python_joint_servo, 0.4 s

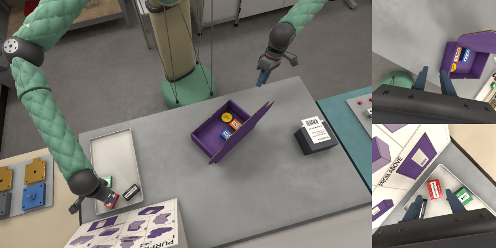R joints 51 72 -65 74 73 -68 57, 747 -811 936, 10 -14 -98, -80 -60 0, 58. L joints 71 39 -90 114 65 -63 88, 703 11 1010, 20 -34 -92, 15 -92 37, 30. Torso joints 851. Base. Camera 1020 -512 1802, -39 16 -91, 53 84 -8
right.servo_j([0.891, 1.254, -1.142, 1.293, 1.279, -1.195, 0.989])
right.gripper.move(0.058)
left.servo_j([1.247, 0.685, -1.569, 1.983, 1.134, -1.093, 1.533])
left.gripper.move(0.030)
torso.move(0.851)
base.move(0.000, 0.000, 0.000)

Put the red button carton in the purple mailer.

right.servo_j([0.869, 1.222, -1.183, 1.234, 1.290, -1.114, 0.962])
left.servo_j([1.246, 0.685, -1.569, 1.982, 1.132, -1.092, 1.533])
